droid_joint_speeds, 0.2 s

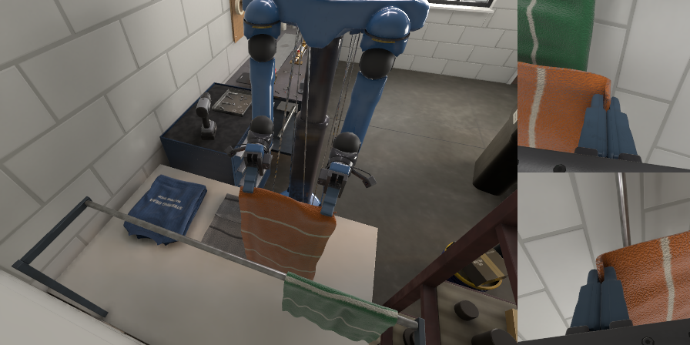R joints -20 23 119 -10 -64 -82, 669 -35 1363, 96 19 -20, -20 -1 -98, 5. L joints -5 20 125 -3 -66 -88, 668 176 1363, 98 -3 -20, 20 -1 98, 5. Torso joints 836. Base. Camera 1060 155 1902, -63 -26 -74, -36 93 -2

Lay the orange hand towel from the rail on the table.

[0.00, -0.02, 0.00, 0.00, -0.01, -0.01, 1.00, 0.00, -0.03, 0.00, 0.01, 0.00, 0.02, 0.96, 0.000, 0.000, 0.000, 0.00]
